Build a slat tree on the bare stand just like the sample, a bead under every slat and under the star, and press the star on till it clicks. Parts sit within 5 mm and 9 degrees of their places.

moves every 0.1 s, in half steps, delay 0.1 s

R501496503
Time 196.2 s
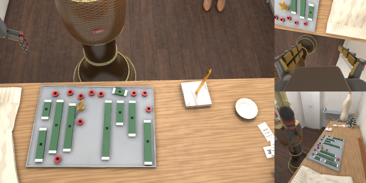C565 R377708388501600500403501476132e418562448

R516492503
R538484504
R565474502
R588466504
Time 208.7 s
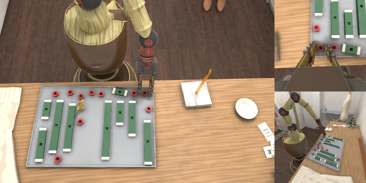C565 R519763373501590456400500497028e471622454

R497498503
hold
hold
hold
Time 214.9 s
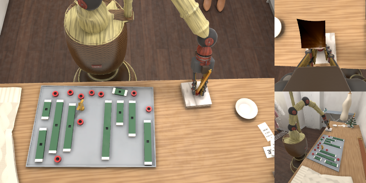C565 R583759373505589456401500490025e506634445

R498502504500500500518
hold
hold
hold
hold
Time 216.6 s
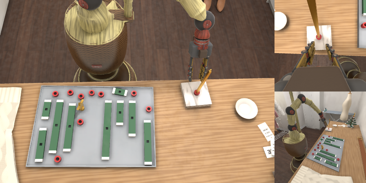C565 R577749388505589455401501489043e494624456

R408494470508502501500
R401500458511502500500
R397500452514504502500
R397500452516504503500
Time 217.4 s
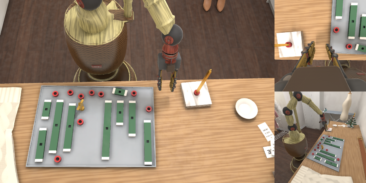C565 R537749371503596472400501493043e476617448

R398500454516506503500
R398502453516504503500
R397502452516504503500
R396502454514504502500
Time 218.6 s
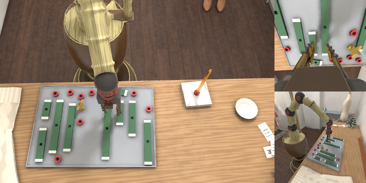C565 R477754344501600500400501501043e459622426

R484500497
hold
hold
hold
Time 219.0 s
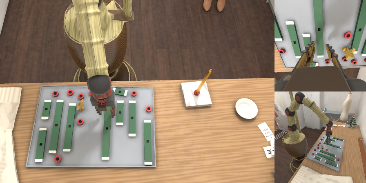C565 R474755343501600500400501501043e458622426

hold
R502514501
R504530502502500501500
R502536501
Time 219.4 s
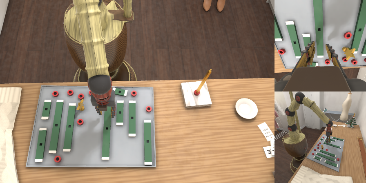C565 R474757343500600500400500501043e459623424

R500528500
R497522501
R497516503
hold
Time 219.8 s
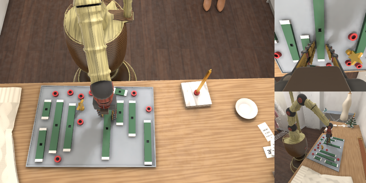C565 R475764343500600501400500501043e459626421

R499500502
hold
R499496502500500500460
R497496501500500500460
R497496501498500499460
hold
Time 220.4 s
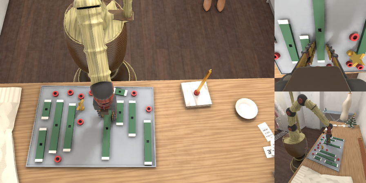C565 R475765343500600501400500501043e460626421

R498496504500500500460
R498498504500500500464
hold
hold
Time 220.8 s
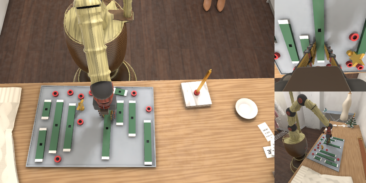C565 R475764343500600500400500501031e460626421

hold
hold
hold
hold
R499474502
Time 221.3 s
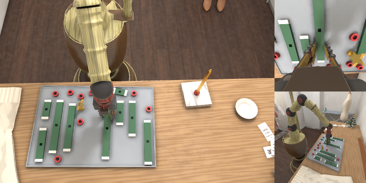C565 R475764343500600500400500501031e460626421

R501448503
R510418507500496500500
R522404514500492500500
R536402518500482500500
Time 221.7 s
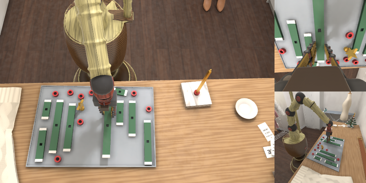C565 R477751344500600500400500498031e459620429

R543408521502472501500
R544424520502464501500
R543432517500462500500
R541440521500462500500
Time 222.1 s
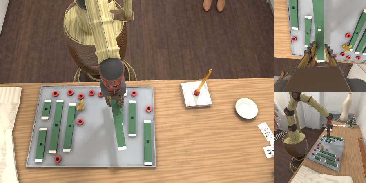C565 R486735348499600500403499475031e461615437

R541436521501462498500
R541438521501462498500
R542438519500462500500
R544438520500464500500
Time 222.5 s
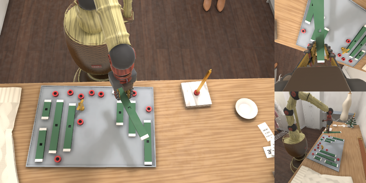C565 R496722352500600500414499449031e462612443

R543440521500464500500
R543440521501462498500
R541440521501462498500
R543442521503462499500
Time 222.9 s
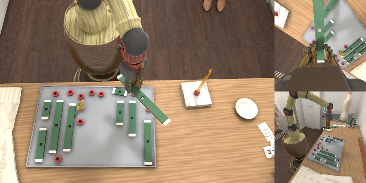C565 R505710356500600500431500428031e463610447

R545444522500464500500
R549446522500464500500
R550448525501462498500
R552450525501462498500
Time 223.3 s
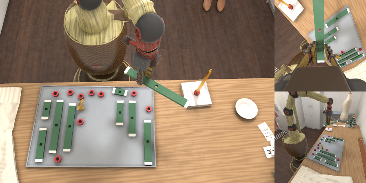C565 R516699360500600500453500412031e464609450

R552454525501462498500
R556458527500464500500
R559464529500464500500
R563474530501462498500
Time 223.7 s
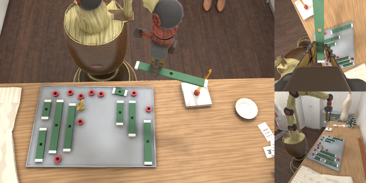C565 R528691365499600500479500402031e468609451

R565484531501462498500
R571496532501464498500
R578512537501466498500
R576532536501476498500
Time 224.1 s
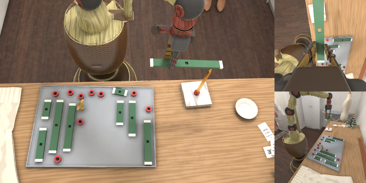C565 R543691372499600500505500400031e474610450

R567542532501486498500
R549538524
R532526516499498497500
R513512510
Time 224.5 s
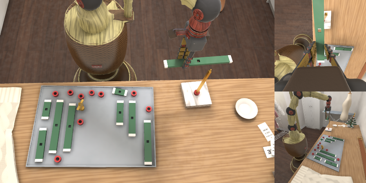C565 R555699376499600500512500401031e479613448

R502502505
hold
hold
R517496492
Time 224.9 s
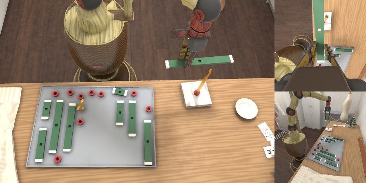C565 R555700377500600500512500401031e480613448

R535496485
R547500479
R544500480
R531500483
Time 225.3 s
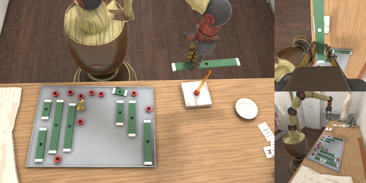C565 R564700373499600500512501401031e487617443

R519500491
R511506496
R507512499
R502518501
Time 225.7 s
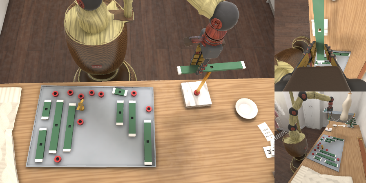C565 R568702371500600500512500401031e490619441

R499520502
R497518501
R497514501
R497508503
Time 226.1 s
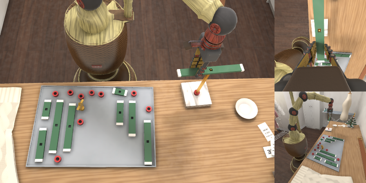C565 R568707371500600500512500401031e490619440

hold
hold
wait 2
R499512502
R499528502
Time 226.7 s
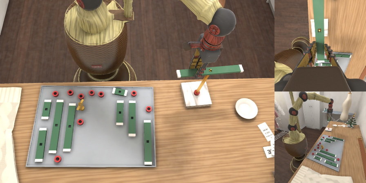C565 R568708371500600500512500401031e490619440

R498550504
R498562504
R498578504
R499588502
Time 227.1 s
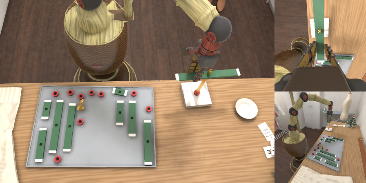C565 R568719371500600500512500401031e493622438

R499594502
R499594502
R499592502
R499588502
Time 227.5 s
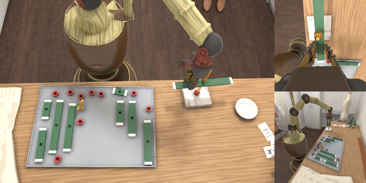C565 R568740371500600500512500401031e497627434

R499574502
R499558502
R499536502
R499524502
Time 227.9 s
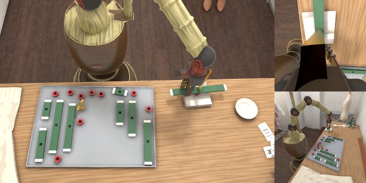C565 R568755371500600500512500401031e500632431

R499510502
hold
hold
R499498502500500500512
hold
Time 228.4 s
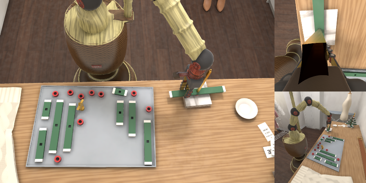C565 R568757371500600500512500401031e501633431

hold
hold
hold
hold
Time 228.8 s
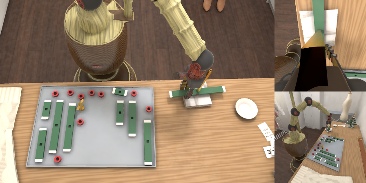C565 R568758371500600500512500401043e501633431

R492486503
R488474501
R471466496
R448468490
